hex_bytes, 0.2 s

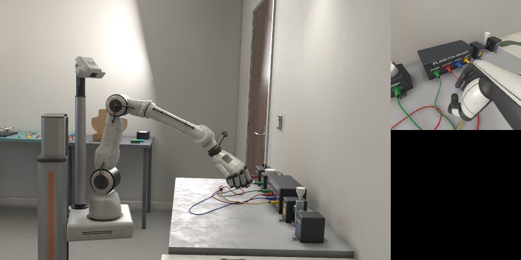R 224 441 1786, 31 87 39, 66 10 -75, 9, tips 24 45 154, 25 89 157, 9 62 105, -14 57 94, -30 56 85. Base. Camera 507, 0 11 99, 100 -3 0

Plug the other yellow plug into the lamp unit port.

8586598788C77DA666EE7800800800800800800800800800800800800800800800800800800
